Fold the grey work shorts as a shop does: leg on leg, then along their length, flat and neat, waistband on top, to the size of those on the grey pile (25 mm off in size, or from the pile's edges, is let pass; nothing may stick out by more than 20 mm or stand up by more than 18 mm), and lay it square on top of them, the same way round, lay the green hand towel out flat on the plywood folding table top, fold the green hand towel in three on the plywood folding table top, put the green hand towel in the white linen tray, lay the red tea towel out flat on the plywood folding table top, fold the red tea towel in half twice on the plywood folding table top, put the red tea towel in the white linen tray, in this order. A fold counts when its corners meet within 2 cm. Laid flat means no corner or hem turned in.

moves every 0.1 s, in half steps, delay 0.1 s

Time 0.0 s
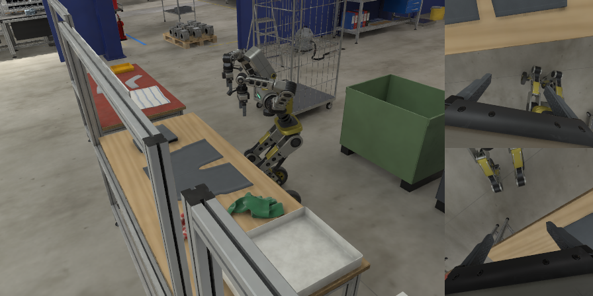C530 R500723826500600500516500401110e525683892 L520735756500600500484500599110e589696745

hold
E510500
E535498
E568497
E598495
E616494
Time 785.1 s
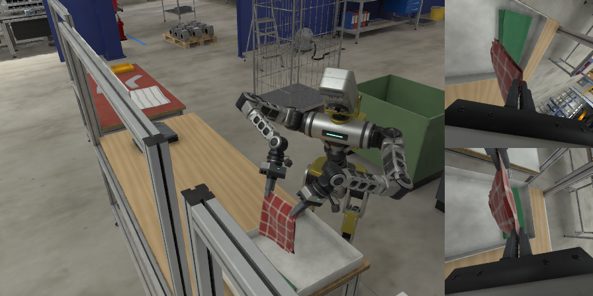C530 R537721525475577441432443453004e522661621 L556722498436577497433443452005e656706516

hold
hold
hold
hold
hold
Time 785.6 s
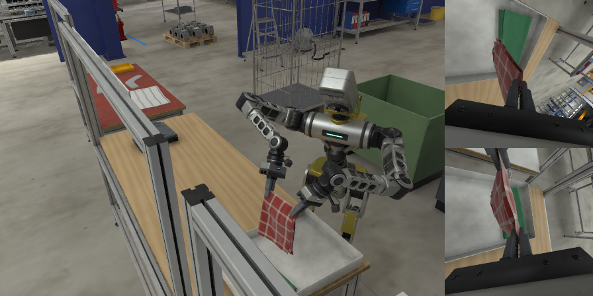C530 R537721525475577441432443453004e522661621 L556722498436577497433443452005e656706516

hold
hold
R502512496502502499500 L497512492502504499500
R504522491501506497500 L496522486501506497500
R504528488501506497500 L495528484502506496500
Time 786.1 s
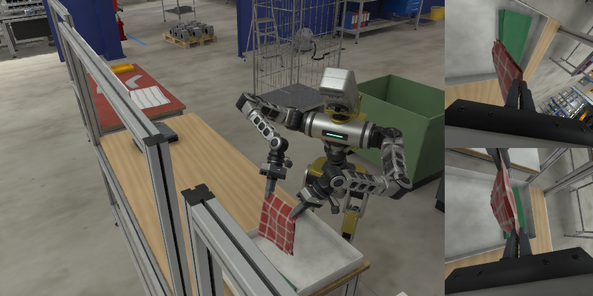C530 R537723525475578442431444454004e522661620 L556723497437577499432444453005e655706516

R505526490502506496500 L495528484502506496500
R504526491502506496500 L496526486501508497500
R502528492501506497500 L497526488501508497500
R501530494501506497500 L496528490502506496500
R501528494502506496500 L495530492502506496500
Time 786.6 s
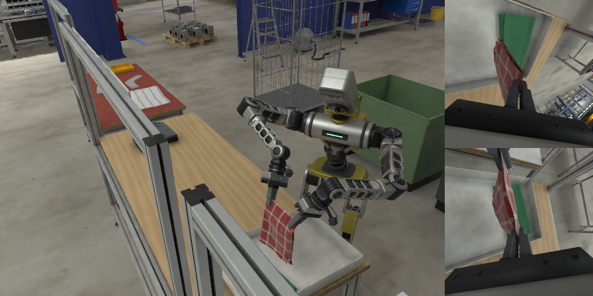C530 R538731522474579445427447457004e523664615 L554731493439579504427447457005e652708517

R501530497503506498500 L496530493501506497500
R499530498502504499500 L498530497501504497500
R497530499501502497500 L497532499501502497500
R497532499e499510491 L497532499
R497532499 L499532498502500499500
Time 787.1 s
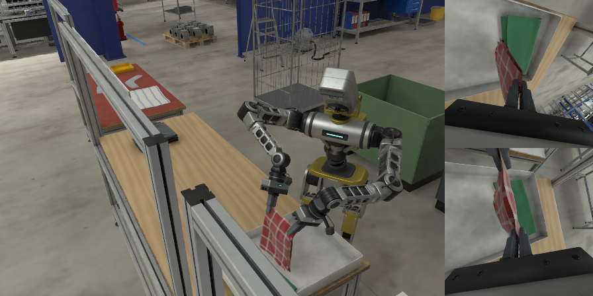C530 R538739521474581447424449459004e523668611 L553739492442581507424449459005e649710519

R499528498502500499500 L499528498
R499516498 L500518500
R500506500 L500506500499500498500
hold
hold
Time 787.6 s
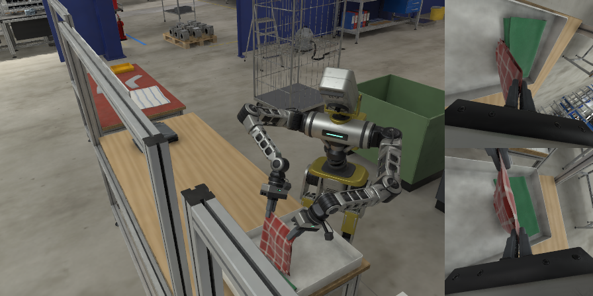C530 R537744521475581448424450459004e523670609 L553744491442581508424450459005e648713519

hold
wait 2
R501508502 L501506502
R501514502499500498500 L503514501
R505518504 L506516501
R509514506e496514498 L509514504
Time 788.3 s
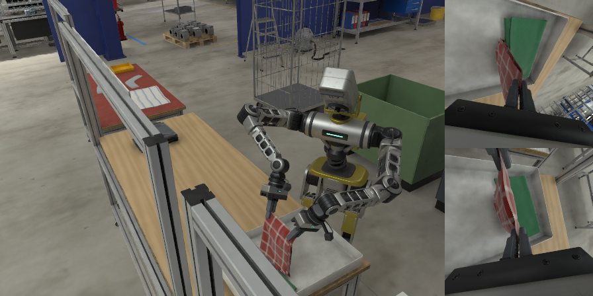C530 R537745521475581448424450459004e523671609 L553745492442581508424450459005e649713520

R513510506e493518500 L514510508
R514508508e494516499 L517508508
R515506509 L517506508
R515506509 L515506509
R514506508 L514506508
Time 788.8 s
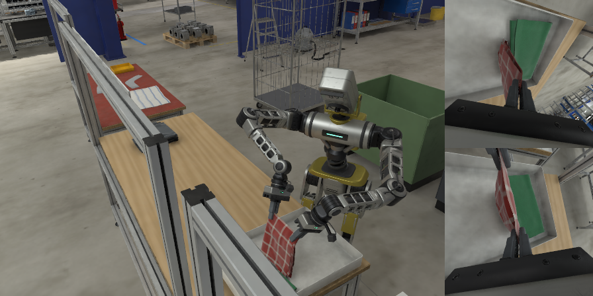C530 R541749523475581447424450459004e521674609 L557749493442581507424450459005e654716518

R517506508 L516506507
R517506508 L517506508
R515506509 L517506508
R515506509 L514508508
R514508508 L514508508
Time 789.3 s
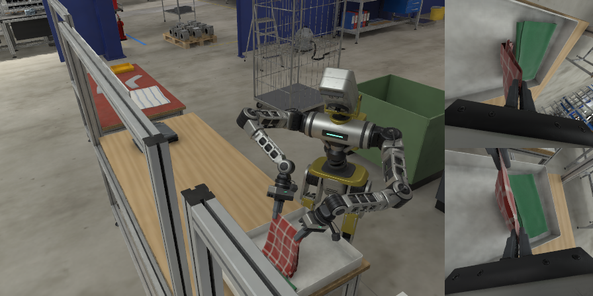C530 R545751525475581447424450459004e522675608 L561750496442581507424450459005e659718517

R514510508 L514508508
R514510508 L514510508
R514510508 L514510508
R514510508 L514510508
R514510508 L514510508
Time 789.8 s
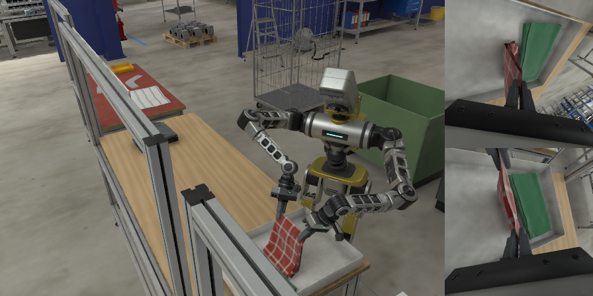C530 R549753527475581447424450459004e522676607 L565753498442581507424450459005e664721517

R511510507 L513510506
R507506503 L508508505
hold
L500500500
hold
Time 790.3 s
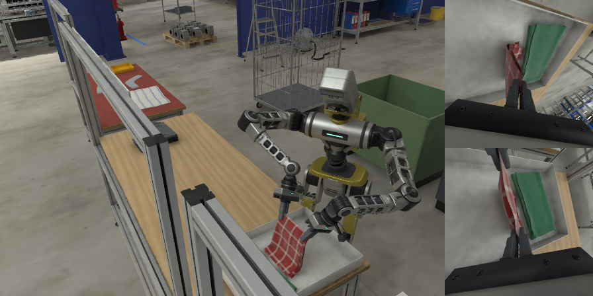C530 R552755529475581447424450459004e523677605 L568755499442581508424450459005e667722517

R500500500
hold
R501502502 L501500502
R509510506 L508508505502502499500
R517516508502500499500 L517516508502502496500
R520520509 L520520509
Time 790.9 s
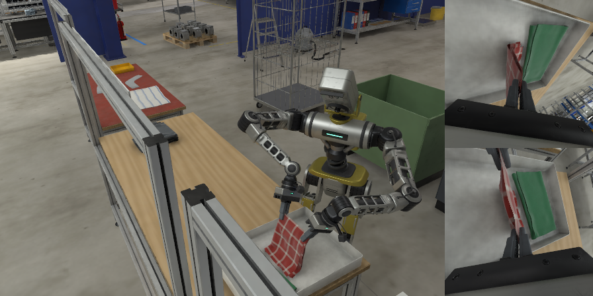C530 R553756530475582448424450459004e523677605 L569756500443582509423451459005e668722517

R518520510501500497500 L520520509501500497500
R518520510 L518520510501500497500
R518520510501500497500 L518520510502500496500
R518522510502500496500e507506489 L520522509502500496500
R518520510502500496500 L517522508502500496500
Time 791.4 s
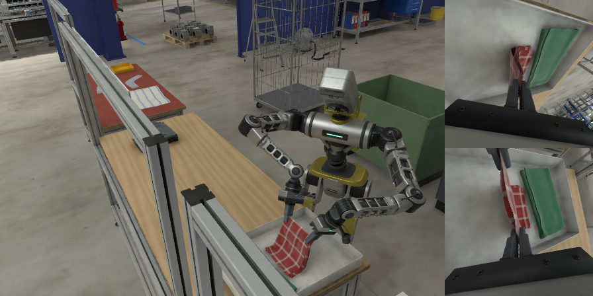C530 R558762532477583448423453458004e523681602 L574762503445583510422454458005e672725518

R518520510502500496500 L517520508502500496500
R515522509504500495500 L517522508502500496500
R517524508504500495500 L517524508502500496500
R517522508502500496500 L517522508501500494500
R515522509501500494500 L517522508503500493500
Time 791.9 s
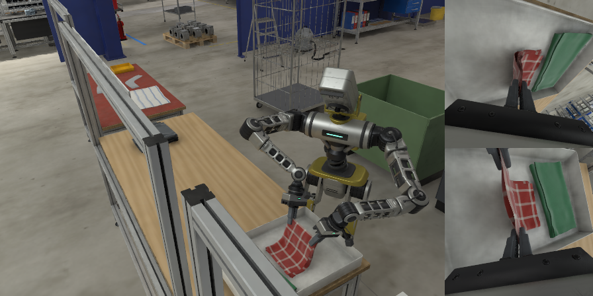C530 R563768535481585451421457457004e525684600 L579768505448585511420457457005e676727518

R515522509501502494500 L518522510503500493500
R518524510504502495500 L518522510504500495500
R518522510504500495500 L517522508504500495500
R517522508503500493500 L515522509503500493500
R515524509503500493500 L515522509503500493500
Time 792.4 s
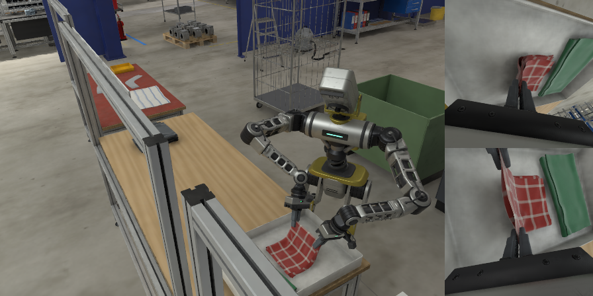C530 R568774537485587453419462456004e525688598 L584774507453587514418463456005e679729519

R515522509503500493500 L518524510503500493500
R515520509503500493500 L517522508503502493500
R510512505502500496500 L509512504
L503504501501500497500
hold
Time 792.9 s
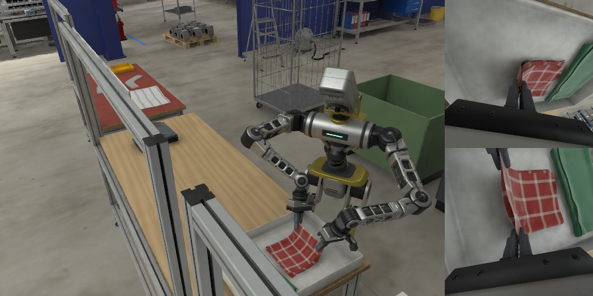C530 R571779539489589455417467456004e525693597 L587779509457589516416467456005e680730520

L500498500
hold
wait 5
R503502501 L503504501
R507506503 L507506503
R508508505e504502495 L508508505
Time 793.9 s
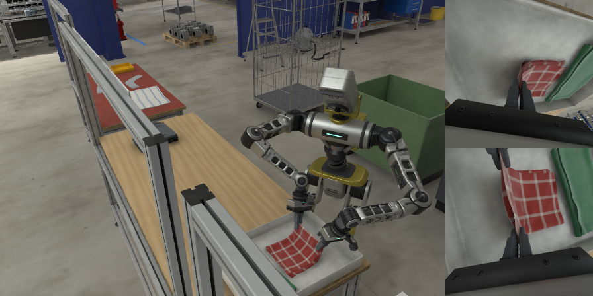C530 R571779539489589455417467456004e525693597 L587779509457589516416468456005e680730520

R508506505e504498495 L508508505
R508506505502500499500 L509506506
R508506505 L509506506
R508506505 L508506505501498502500
R509506504 L508506505
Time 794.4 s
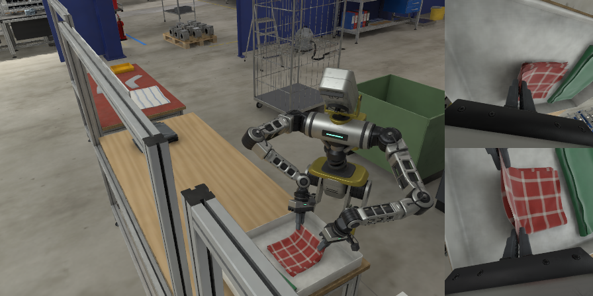C530 R573781540489589456417467455004e527694595 L590781511457589516416468456005e683731520

R510506505 L508506505500500500500
R509506506 L508506505
R508506505 L509506504
R509504504 L509506504
R509504504499498498500 L510506505
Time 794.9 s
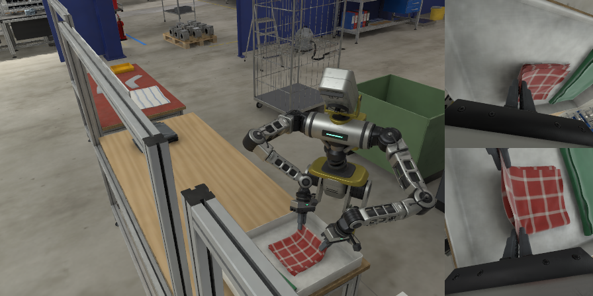C530 R576783542489589456417467455004e528695594 L592783512457589516417467455005e686731521

R509504506 L509504506
R509504506 L508502505
R510504505 L509502504
R510504505 L510504505
R510502505 L510504505
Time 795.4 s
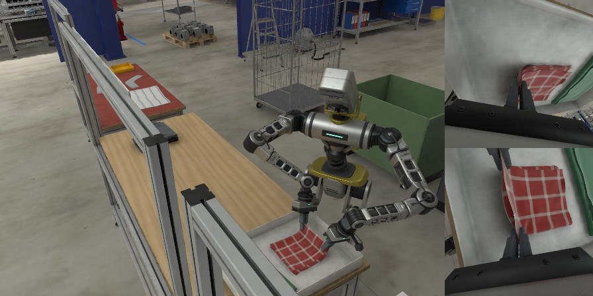C530 R578784543490589455417468455004e528697594 L594784513457589516417467455005e688732522

R510502505 L510502505
R510502505 L510500505
R509500506 L510500505
R507500503 L508500505
hold
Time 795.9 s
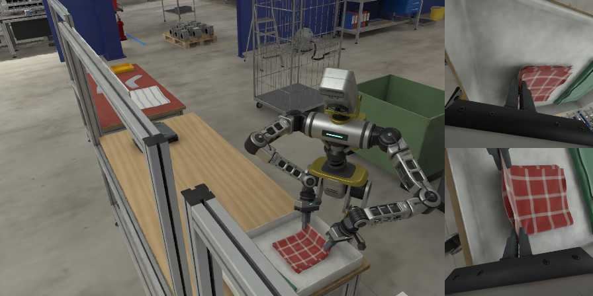C530 R581784544490589455417468455004e529698593 L597784515457589516417467455005e691732522

R500500500
hold
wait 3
R500492500496502509500 L500492500495500510500
R500482500491502520500 L500484500490500518500
R502478499488500522500e529486475 L502482499489500521500
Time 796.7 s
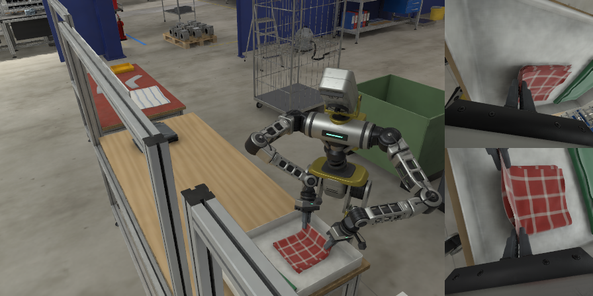C530 R581784545487588454418465455004e530698592 L597783515454588514418464455005e693732523

R499480498489500521500 L499482498489500521500
R497482499489500521500 L497480499489500521500
R498480501489502521500 L499478498488500522500
R497478499488502522500 L499480498488500522500
R496478498489500524500 L496480498488502522500
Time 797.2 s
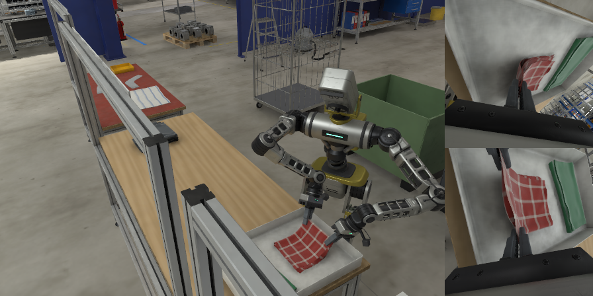C530 R581778545470578445427445461004e538696585 L597778515437578505427444460005e702731526

R496478498489500524500 L493478497488502522500
R496478498488500522500 L495478496488500522500
R493480497488500522500 L494478499488500522500
R493480497489500521500 L496480498489500521500
R496488498 L496488498
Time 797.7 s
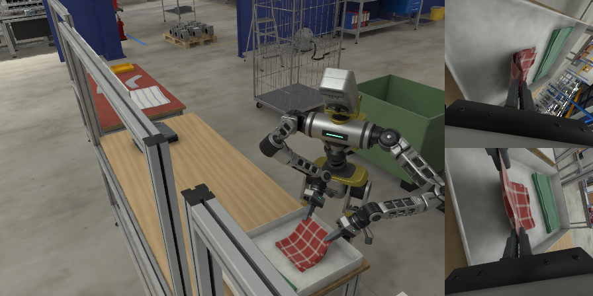C530 R580772544455563437441426468004e546695580 L596772514423563497441426469005e709731529

R499496498498500504500 L499496498498500504500
hold
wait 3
L500502500
hold
hold
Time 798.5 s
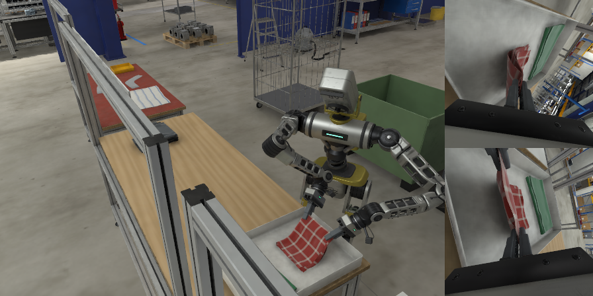C530 R579770544452559435445422470004e548694579 L596771514419559496445422471005e710731530

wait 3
R491488496497500507500 L491488496497500507500
R480476491495500510500 L482474490495500510500
R479472489493500511500 L478470488493498511500
R478472488494500513500 L476470489494498513500
R478474488494500513500 L476472489494500513500
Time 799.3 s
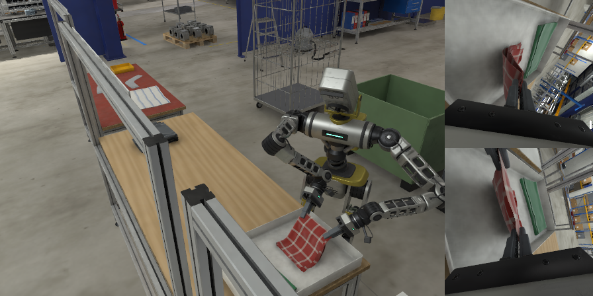C530 R576766542448554433449418473004e548692580 L592766512416554493450418473005e709732530

R475474487493500511500 L477472486493500511500
R475476487495500508500 L477474486495500508500
R475476487497500507500 L475476487497500507500
R475478487 L475478487
R475478487498500504500 L474478485498500504500
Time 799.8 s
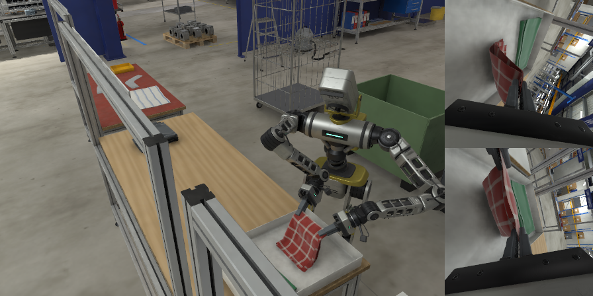C530 R570759538444546431457413477004e547686581 L586759509411546491457413477005e705733528

R475478487498500504500 L474478485496500505500
R475478487498500504500e495476510 L475480487
R474480485498500504500 L475478487498500504500
R474480485498500504500 L474480485499500506500
R473480486498500504500 L474480485499500506500
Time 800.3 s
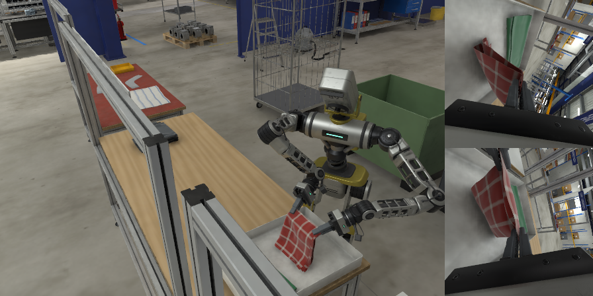C530 R563753535442543430460411478004e543680585 L579753505410542490460411479005e699734526

R473480486498500504500 L474480485498500504500
R475480487 L475478487
R475478487 L475478487
R475478487 L477480486
R477478486 L477478486
